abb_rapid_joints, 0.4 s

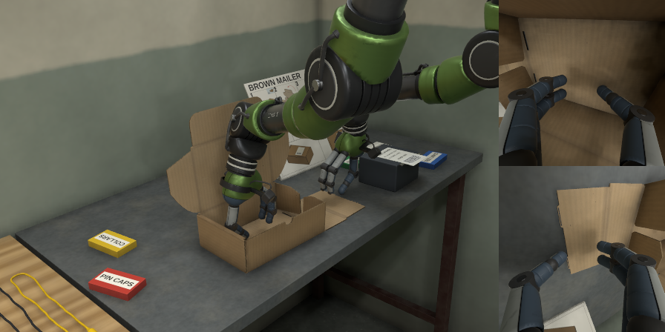R joints 10 -1 77 -16 -72 -84, 457 -258 32, 16 40 -90, 14 90 42, 45, tips 0 -31 145, 12 30 146, -12 31 146. L joints -27 17 54 -22 -74 -67, 511 2 36, 1 -33 -94, 22 92 -32, 45, tips 0 32 145, 12 -30 147, -12 -30 147. Torso joints 797. Base. Camera -101 785 575, 57 -73 -38, -80 -60 -5
T_ROB_R: MoveAbsJ [10.2,-0.8,77.0,-15.9,-72.0,-83.7], vmax, fine, tool0;
T_ROB_R: g_MoveTo 44.5;
T_ROB_R: Set_thumb [0.0,-31.2,145.1];
T_ROB_R: Set_index [11.5,30.2,146.4];
T_ROB_R: Set_middle [-11.5,30.5,146.4];
T_ROB_L: MoveAbsJ [-26.8,17.4,54.5,-22.4,-74.1,-67.4], vmax, fine, tool0;
T_ROB_L: g_MoveTo 44.6;
T_ROB_L: Set_thumb [0.0,31.5,145.4];
T_ROB_L: Set_index [11.5,-30.2,146.6];
T_ROB_L: Set_middle [-11.5,-30.2,146.7];
Set_torso [796.8];
Set_base [0.0,0.0,0.0];

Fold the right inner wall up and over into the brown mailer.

T_ROB_R: MoveAbsJ [8.2,-0.2,75.3,-16.1,-71.5,-81.5], vmax, fine, tool0;
T_ROB_R: g_MoveTo 44.3;
T_ROB_R: Set_thumb [0.0,-30.8,145.9];
T_ROB_R: Set_index [11.5,30.5,146.4];
T_ROB_R: Set_middle [-11.5,30.2,146.3];
T_ROB_L: MoveAbsJ [-26.8,18.8,50.1,-22.8,-71.4,-66.2], vmax, fine, tool0;
T_ROB_L: g_MoveTo 44.1;
T_ROB_L: Set_thumb [0.0,31.2,145.4];
T_ROB_L: Set_index [11.5,-29.8,146.6];
T_ROB_L: Set_middle [-11.5,-29.9,146.6];
Set_base [0.0,0.1,0.0];
